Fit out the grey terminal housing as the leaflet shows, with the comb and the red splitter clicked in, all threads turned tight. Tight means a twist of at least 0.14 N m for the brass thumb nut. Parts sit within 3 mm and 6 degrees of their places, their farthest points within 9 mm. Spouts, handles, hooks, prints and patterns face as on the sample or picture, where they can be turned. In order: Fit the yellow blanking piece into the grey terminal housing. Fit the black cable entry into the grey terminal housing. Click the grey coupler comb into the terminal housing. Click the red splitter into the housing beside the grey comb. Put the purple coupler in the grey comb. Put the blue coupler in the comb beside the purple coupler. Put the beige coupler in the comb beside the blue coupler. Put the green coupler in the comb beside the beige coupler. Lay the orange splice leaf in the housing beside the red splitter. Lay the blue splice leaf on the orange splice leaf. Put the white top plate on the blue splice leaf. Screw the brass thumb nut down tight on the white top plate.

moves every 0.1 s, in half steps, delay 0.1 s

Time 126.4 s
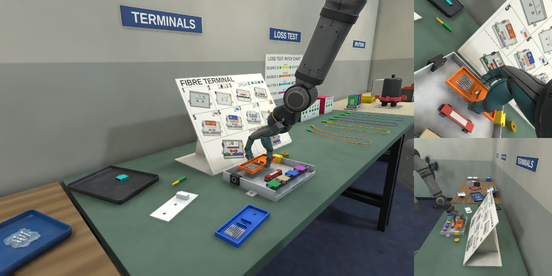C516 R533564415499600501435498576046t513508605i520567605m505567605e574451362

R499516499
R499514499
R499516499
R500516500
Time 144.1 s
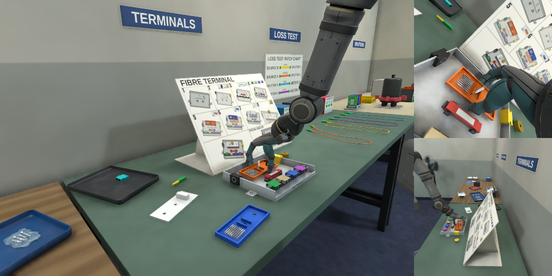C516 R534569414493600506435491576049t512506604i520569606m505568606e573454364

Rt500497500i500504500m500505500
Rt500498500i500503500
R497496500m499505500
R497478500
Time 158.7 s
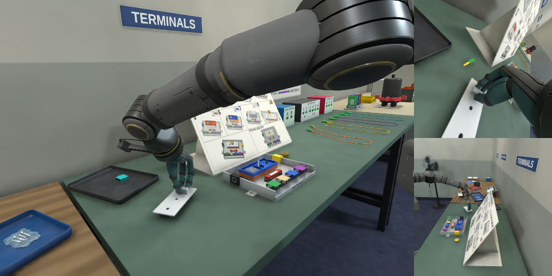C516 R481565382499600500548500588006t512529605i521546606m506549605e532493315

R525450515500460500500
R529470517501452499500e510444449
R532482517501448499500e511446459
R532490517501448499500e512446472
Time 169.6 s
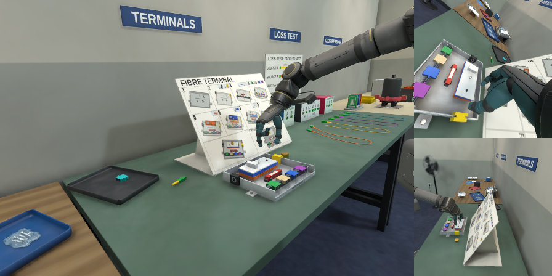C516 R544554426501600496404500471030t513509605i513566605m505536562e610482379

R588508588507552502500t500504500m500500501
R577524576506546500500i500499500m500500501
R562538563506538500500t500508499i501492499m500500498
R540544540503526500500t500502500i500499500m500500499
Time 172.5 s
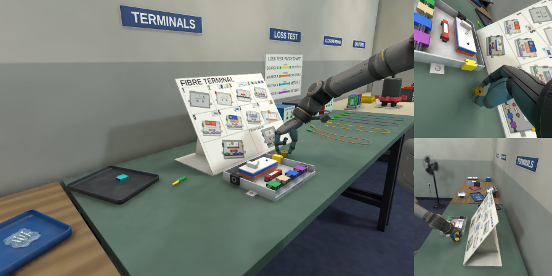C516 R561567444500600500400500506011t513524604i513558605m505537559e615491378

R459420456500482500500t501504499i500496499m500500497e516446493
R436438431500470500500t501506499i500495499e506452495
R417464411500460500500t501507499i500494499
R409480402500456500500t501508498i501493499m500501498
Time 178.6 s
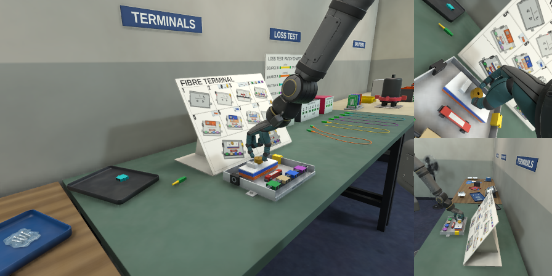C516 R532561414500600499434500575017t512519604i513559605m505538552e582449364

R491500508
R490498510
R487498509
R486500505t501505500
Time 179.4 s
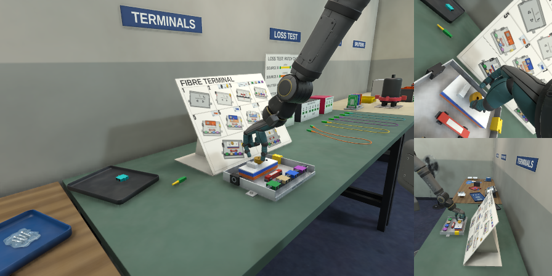C516 R530560415500600500433500575023t511513605i513559605m505538552e580450363

R483502508500500500500t501513498
R483502511t499513498
R487502512t497511498
R491502514t496507498
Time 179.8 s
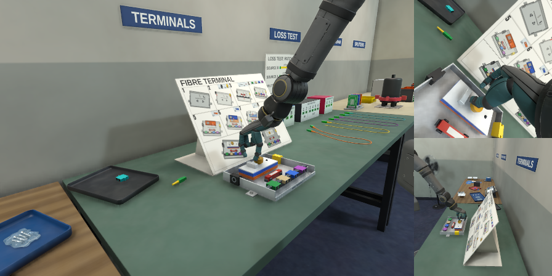C516 R527560415500600500434500575014t516521604i513559605m505538552e577450363

R494500517t495504499
R495500515t498495501m500499502
R498500515t500491502i500501500m500499504
R502500514t501491501m500498506
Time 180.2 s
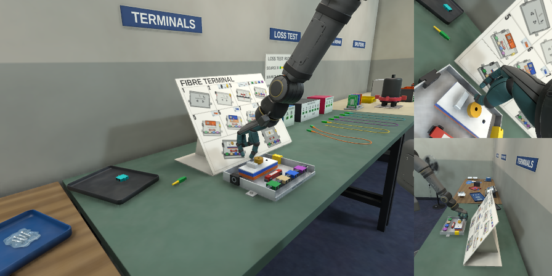C516 R526561418500600500434500575008t512527603i513559605m505538553e577452364

R505500514m500499506
R508500512t500494500i500501500m500500505
R511500509t498494501
R512500507t498494501
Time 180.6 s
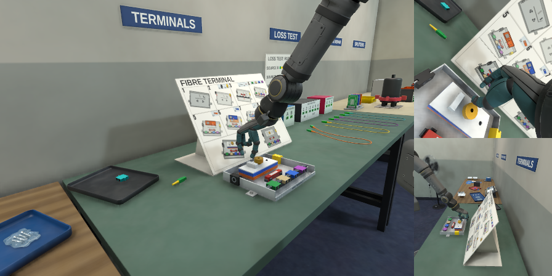C516 R526561420500600500434500575014t514521604i513560605m505536559e578453365

R515500508t497493501
R517502503t496492501
R518502499
R519502494t496490501
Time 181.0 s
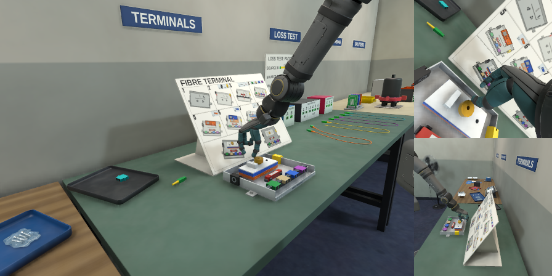C516 R528560421500600500434500575014t515522604i513561605m505537561e579453366

R517502489t497489501
R512504486t500489501
R509502483t502491501
R506502483t504493501
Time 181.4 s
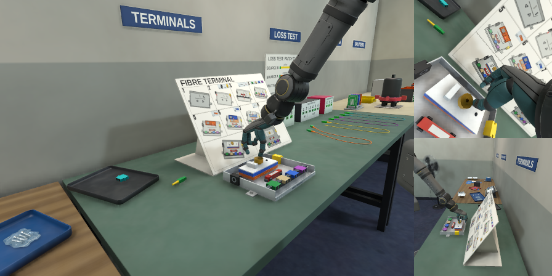C516 R531560421500600500434500575019t508517604i513561605m505537561e582452366

R505502482t505495501
R499502482t506498501
R496502481t506501501
R493500484t506503500
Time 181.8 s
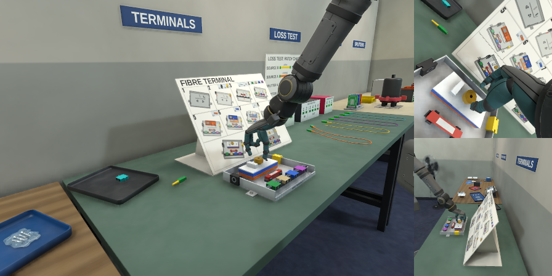C516 R532561418500600500433500575025t510510605i513561605m505537561e582451365

R491500487t505505500
R488500490t505507500
R485500490t504508499
R482500492t503509499
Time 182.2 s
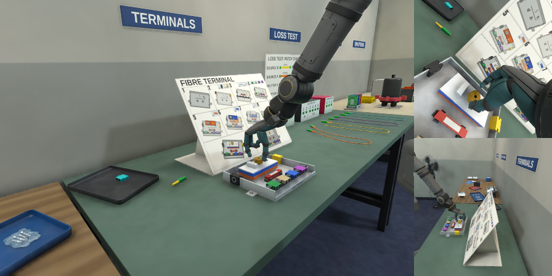C516 R531561416500600500433500575025t513511605i513561605m505537561e581450364

R480500497t502510499
R483500502t500509499
R483500505t499509499
R486500508t498508499
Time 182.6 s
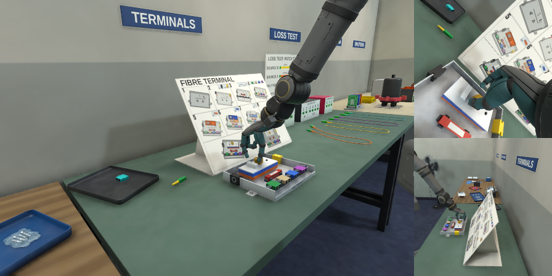C516 R528561415500600500433500575021t516515605i513561605m505537561e579450363

R485500511t497507499
R488500514t496505499
R490500515t495504499
R495500515t495502499
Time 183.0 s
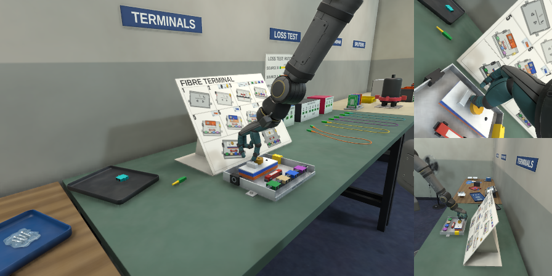C516 R526561416500600500434500575014t516522604i513561605m505537561e577451363

R499500517t495500500
R502500517t496498500
R504500516t497496500
R507500513t497495501
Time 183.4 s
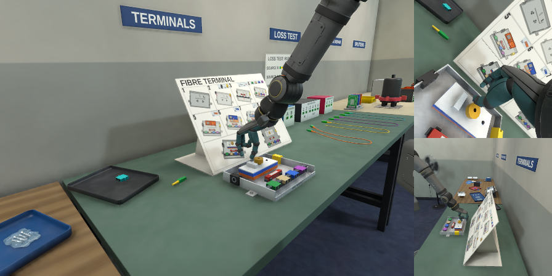C516 R526561418500600500434500575012t512524603i513561605m505537561e577452364

R509500513t498495501
R512500510t498495501
R515502508t498494501
R515502502t498493501
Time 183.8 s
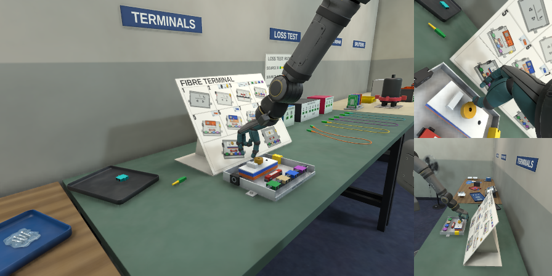C516 R527561421500600500434500575014t512522604i513561605m505537561e578453365

R516502499t498492501
R517502495t499491501
R514502492t500490501
R513502488t502490501
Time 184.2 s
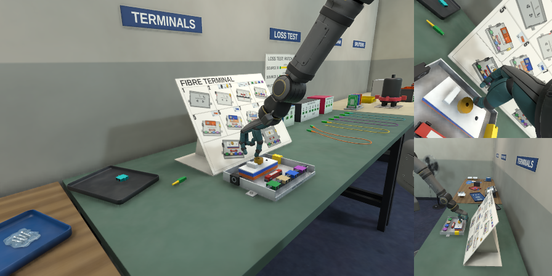C516 R529561421500600500434500575014t510522604i513561605m505537561e580453366

R510502485t503490501
R508502482t505491501
R503502480t506493501
R501502480t507496500
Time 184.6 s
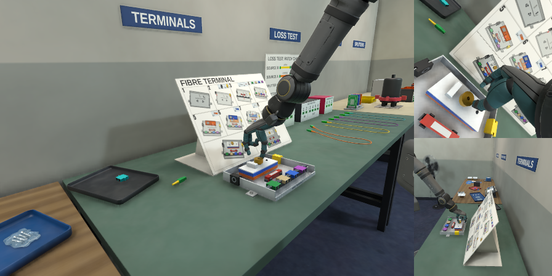C516 R531561420500600500434500575021t508515604i513561605m505537561e582452366

R498502480t507499500
R494500481t507502500
R491500484t505504500
R486500485t504506500
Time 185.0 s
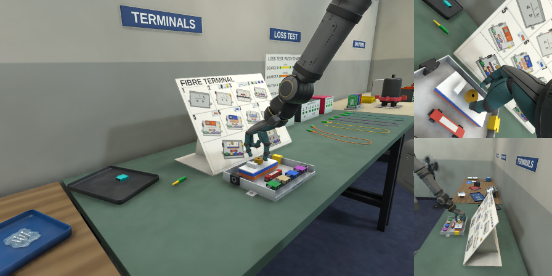C516 R532561417500600500433500575026t512510605i513561605m505537561e582451365

R483500488t503507500
R483500491t503509500
R482498495t502509500
R480498499t501510499
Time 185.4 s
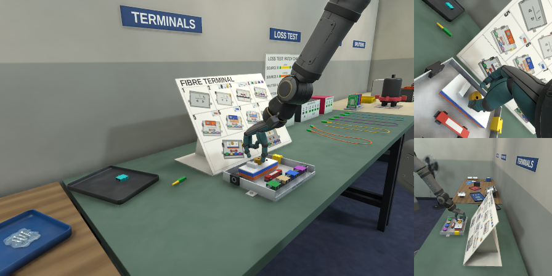C516 R530561415500600500433500575024t515512605i513561605m505537561e580450364

R480498502t499510499
R481500506t498509499
R484500509t496508499
R487500512
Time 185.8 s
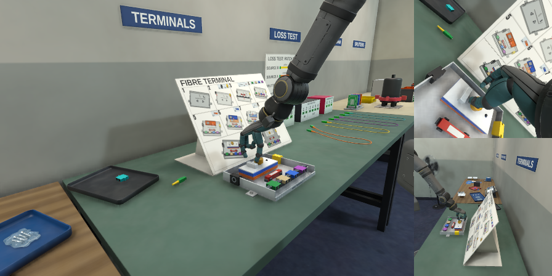C516 R527561415500600500434500575018t517518605i513561605m505537561e578451363

R488500514t495504499
R494500514t495502499
R498500515t494501499
R502500517t495499500
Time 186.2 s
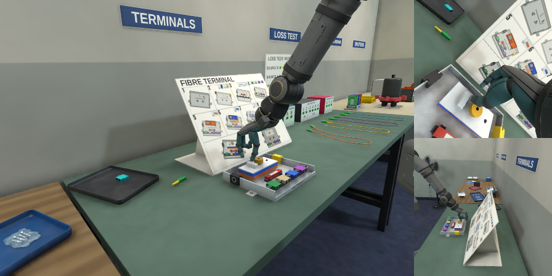C516 R525561417500600500434500575013t515523604i513561605m505537561e577452364

R504500516t495498500
R507500516t496496500
R509498513t496495500
R510500510t498494501
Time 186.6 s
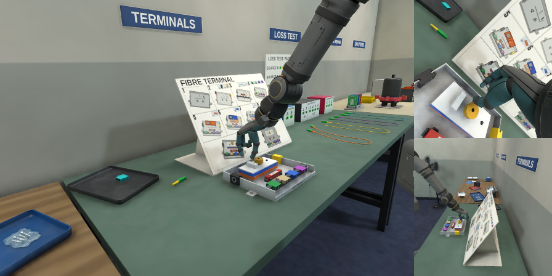C516 R526561419500600500434500575013t511523604i513561605m505537561e577453365

R512500507t498494501
R514500503t499493501
R516500499t499493501
R517500498t500492501
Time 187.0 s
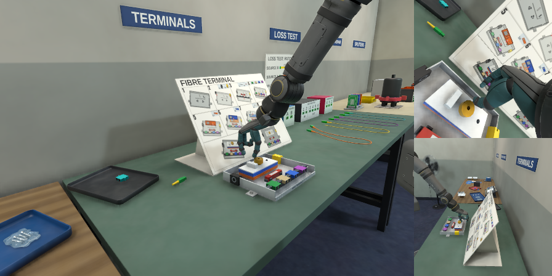C516 R528561421500600500434500575014t511522604i513561605m505537561e579453366

R516502493t501491501
R512502489t502491501
R510502485t503491501
R509502483
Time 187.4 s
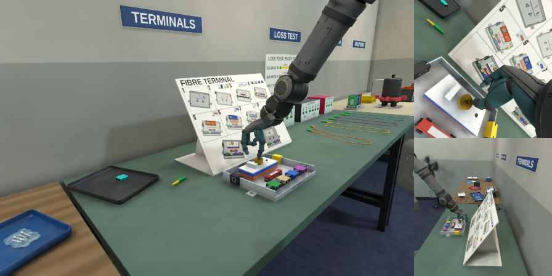C516 R530561421500600500434500575017t509519604i513561605m505537561e581453366

R505502482t505494501
R502502482t506495501
R499502482t506497501
R496502481t506499501
